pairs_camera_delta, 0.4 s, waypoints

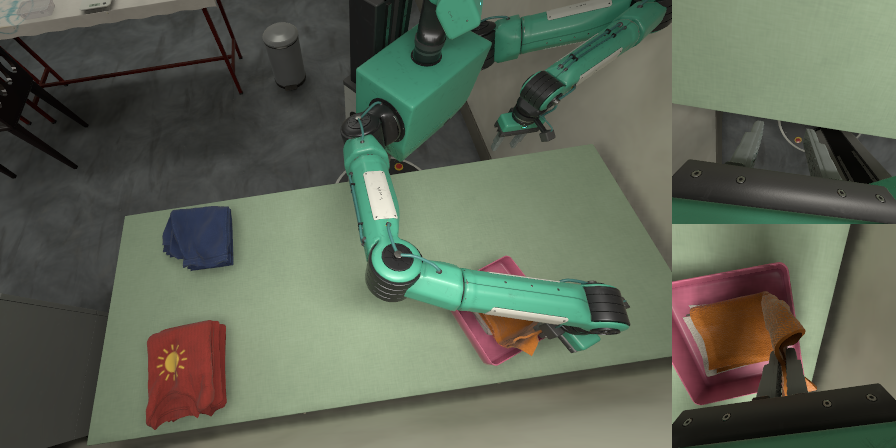R 495 255 719, 11 49 86, 43 76 -49, 7. L 522 -246 931, 7 40 91, -99 15 1, 49. Base. Camera 947, -6 -40 -91

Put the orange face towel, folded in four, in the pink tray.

R: position x=-34 y=-59 z=+60 rotation rx=-11.6 ry=+5.8 rz=-0.8 grip=-1 | L: position x=+0 y=+0 z=+0 | base forward=+0 left=+0 turn_left=+0.0
